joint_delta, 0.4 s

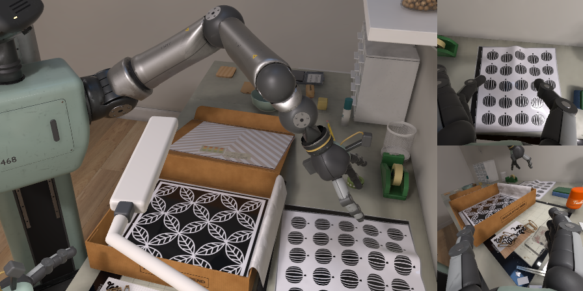R joints 55 37 -35 95 -66 29 148, 556 -15 125, -5 97 -22, 99 3 -10, 126, tips 0 -75 145, 23 74 147, 0 74 147, -23 74 147. L joints -37 135 31 83 -66 0 -108, 660 552 151, 43 44 -79, 71 -70 -1, 87, tips 0 53 145, 23 -103 129, 0 -51 147, -23 -103 129. Torso joints 464. Camera 1146 -97 766, -72 44 -54, 52 85 1

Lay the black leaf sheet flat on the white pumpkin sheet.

R500500500500500499500500 L580512529662414512625509t500506500i500500500m500494500r500500500
